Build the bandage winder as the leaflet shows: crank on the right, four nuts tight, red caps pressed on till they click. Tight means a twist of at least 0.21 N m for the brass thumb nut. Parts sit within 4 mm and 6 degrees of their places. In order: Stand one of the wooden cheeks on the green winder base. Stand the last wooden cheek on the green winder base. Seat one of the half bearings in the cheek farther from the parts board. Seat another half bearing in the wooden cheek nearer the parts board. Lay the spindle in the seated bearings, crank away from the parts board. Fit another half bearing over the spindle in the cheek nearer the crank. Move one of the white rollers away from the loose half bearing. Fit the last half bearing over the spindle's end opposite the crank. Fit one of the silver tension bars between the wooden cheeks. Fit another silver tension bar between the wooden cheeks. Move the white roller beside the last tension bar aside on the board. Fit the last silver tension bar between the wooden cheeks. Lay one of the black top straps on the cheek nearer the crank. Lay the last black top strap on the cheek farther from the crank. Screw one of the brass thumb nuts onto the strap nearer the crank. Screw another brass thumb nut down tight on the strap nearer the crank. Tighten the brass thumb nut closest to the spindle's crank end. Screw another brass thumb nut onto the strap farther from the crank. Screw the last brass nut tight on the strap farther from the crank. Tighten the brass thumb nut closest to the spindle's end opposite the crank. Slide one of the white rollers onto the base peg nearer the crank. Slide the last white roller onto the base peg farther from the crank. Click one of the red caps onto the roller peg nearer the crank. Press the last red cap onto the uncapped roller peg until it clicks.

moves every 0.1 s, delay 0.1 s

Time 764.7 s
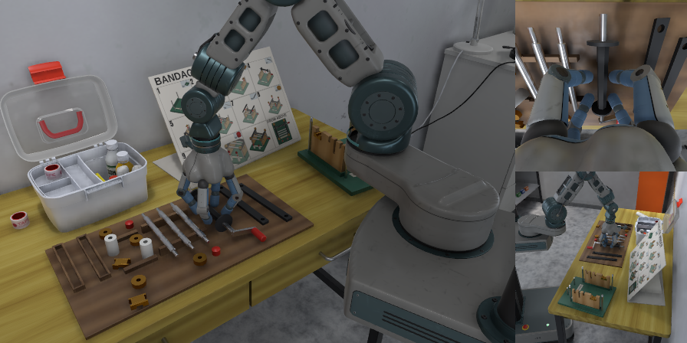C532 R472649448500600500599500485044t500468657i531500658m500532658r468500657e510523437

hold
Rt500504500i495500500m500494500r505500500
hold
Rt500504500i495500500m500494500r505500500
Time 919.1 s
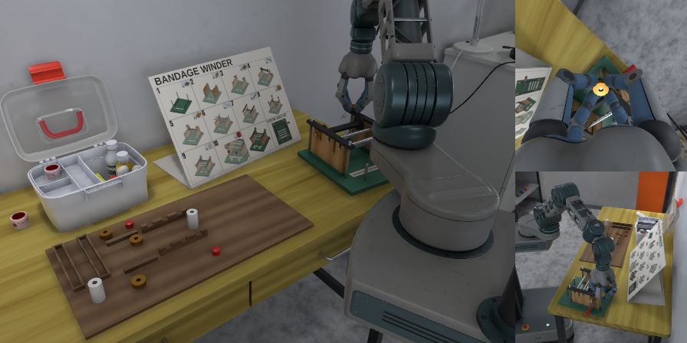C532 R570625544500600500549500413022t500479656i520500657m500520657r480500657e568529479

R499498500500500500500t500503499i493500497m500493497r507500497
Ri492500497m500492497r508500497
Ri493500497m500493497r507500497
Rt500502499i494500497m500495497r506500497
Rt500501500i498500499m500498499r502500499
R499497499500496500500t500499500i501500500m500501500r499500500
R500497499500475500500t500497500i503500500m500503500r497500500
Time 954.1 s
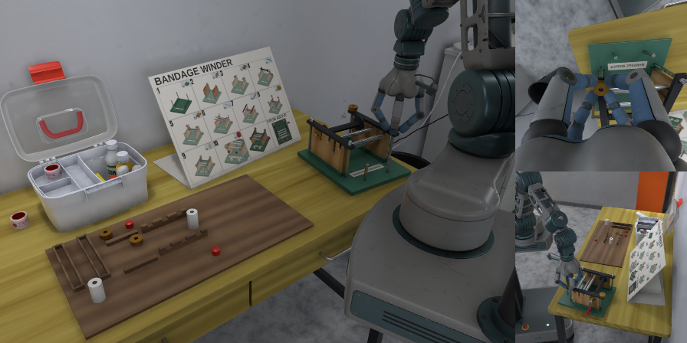C532 R590625508500600500410500544022t500479656i521500656m500520656r479500656e596514453

R500499500500558500500
R500499500500559500500
R499499499500559500500e497499500
R499499500500558500500
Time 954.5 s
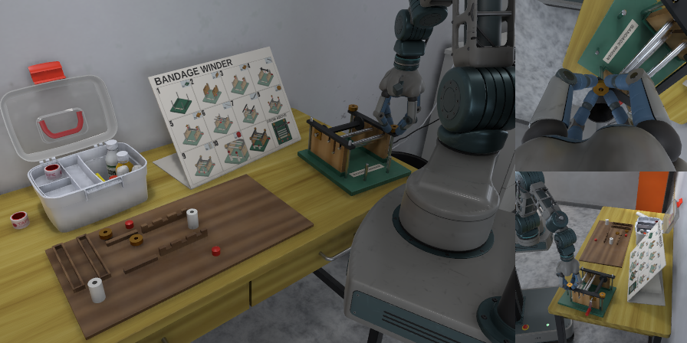C532 R590625508500600500476500597022t500479656i521500656m500520656r479500656e593513453

R500499500500558500500
R500499500500559500500
R500499500500559500500
R499499500500558500500
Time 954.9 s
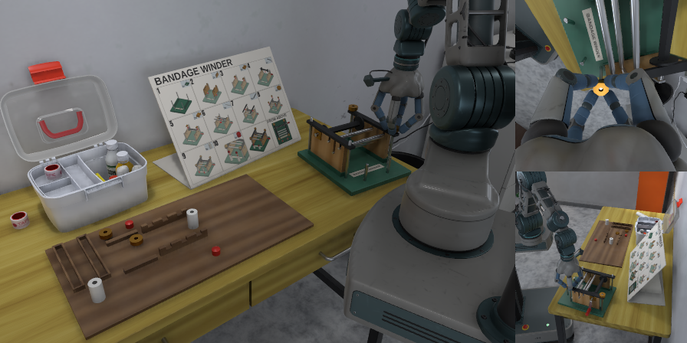C532 R590625508500600500559500581022t500479656i520500656m500520656r479500656e591512454

R499499500500558500500
R499499500501558500500e496498499
R499499500501559500500
R500499500500559500500
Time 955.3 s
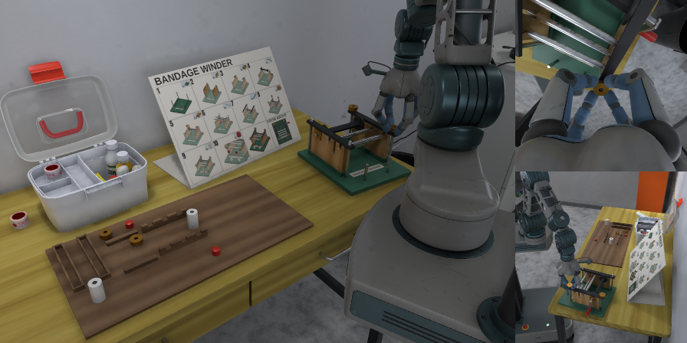C532 R590625508500600500600500507022t500480656i520500656m500520657r479500656e588511454

R499499500500558500500
R499499500500558500500
R499499500500554500500
R499499500500534500500
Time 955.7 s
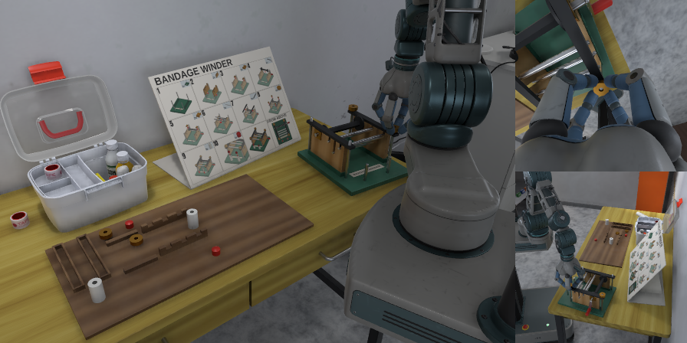C532 R590625508500600500569500428022t500480656i521500656m500520657r479500656e585511455

R499499500500513500500
hold
Rt500505498m499490495
Rt500504499i495500498m499493497r507500497
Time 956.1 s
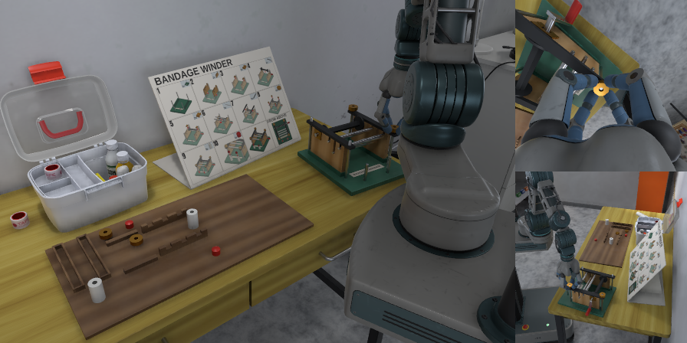C532 R590625508500600500543500410022t500480656i521500656m500520657r480500656e583511455

R500498500t500501499i498500499m500498499r502500499
R499497500500495500500t500499500i501500500m500501500r499500500
R500498500500475500500t500497500i503500500m500503500r497500500
R500499500500454500500t500497500r497500500e509500497
R500500500500443500500
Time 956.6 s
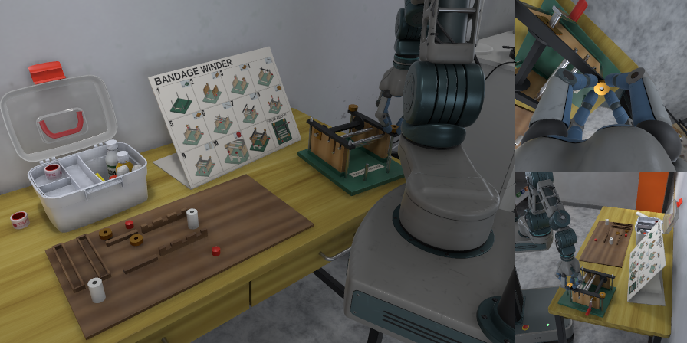C532 R590624508500600500557500418026t500478656i523500656m500523657r478500656e584511455

R500500499500441500500
R500500499500442500500t500499500i501500500m500502500r498500500
R500500500500442500500t500498501i502500501m500503501r498500501
R501500500500441500500r498500501
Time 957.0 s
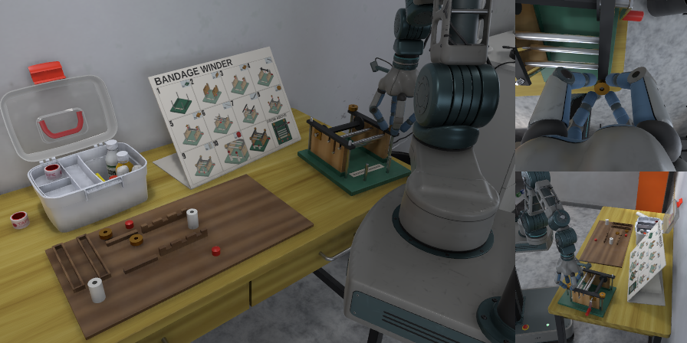C532 R590624508501600500598499479029t500476656i524500656m500524657r476500656e587511454

R500500500500441500500t500498501i502500501r498500501e511501499
R500500500500442501500m500501500
R501500500500442501500i502500501m500501500
R500500500500442500500t500499500r499500500
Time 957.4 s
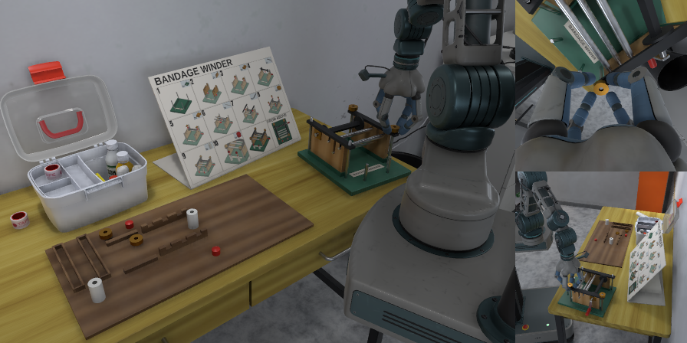C532 R590624508500600501579499561033t500474657i526500657m500526658r474500657e591512453

R499500500500442500500
R500501500500442500500
R500500500500441500500
R500500500500441500500
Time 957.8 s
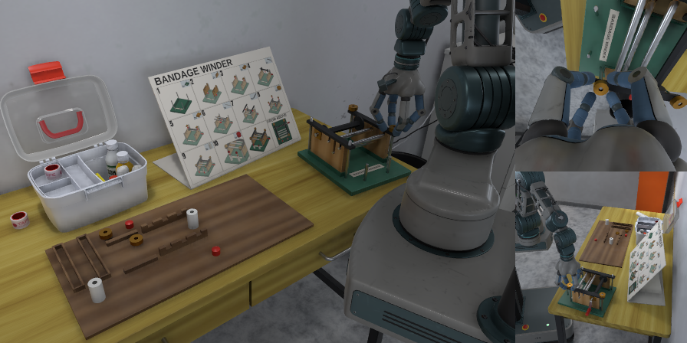C532 R590624508499600500494500600035t500473657i527500658m500527658r473500657e593512453

R500500500500442500500e507504498
R500500500500442500500
R500499500500442500500
R499500500500442500500
